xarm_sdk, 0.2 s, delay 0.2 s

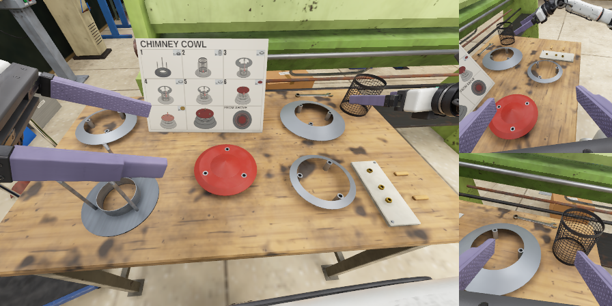R 574 -507 159, 85 5 -52, 4 -100 -2, 128. L 348 79 298, 21 -83 -52, -95 -29 8, 128. Base. Camera 147 -10 475, 64 -8 -76, -13 -99 0
right.set_servo_cartesian([574.4, -507.2, 158.8, -177.5, -58.4, 0.4])
right.set_gripper_position(850)
left.set_servo_cartesian([348.0, 79.2, 297.6, 171.5, -58.1, -66.0])
left.set_gripper_position(850)
base.move(0.0, 0.0, 0.0)

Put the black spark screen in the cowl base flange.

right.set_servo_cartesian([631.4, -553.1, 174.0, -179.1, -53.8, -14.3])
left.set_servo_cartesian([348.1, 79.3, 297.5, 171.4, -58.1, -66.0])
base.move(-0.1, 0.0, 0.0)
